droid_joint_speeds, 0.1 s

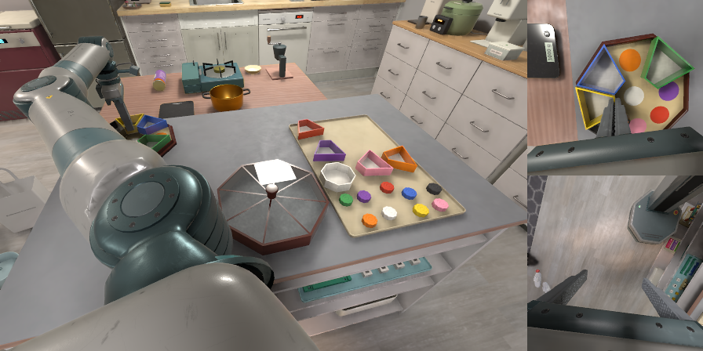R joints -13 125 28 117 -55 85 -142, 437 -393 294, 0 0 -100, 0 100 0, 128. L joints 99 113 -92 41 83 -92 103, 15 977 47, 0 0 -100, -10 -100 0, 2. Torso joints 646. Base. Head 62 44. Camera 90 74 537, 34 63 -70, 88 -47 0

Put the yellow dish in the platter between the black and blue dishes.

[0.00, 0.00, 0.00, 0.00, 0.00, 0.00, 0.00, 0.00, 0.00, 0.00, 0.00, 0.00, 0.00, 0.00, 0.00, 0.98, 0.000, 0.000, 0.000, 0.00, 0.00, 0.00]
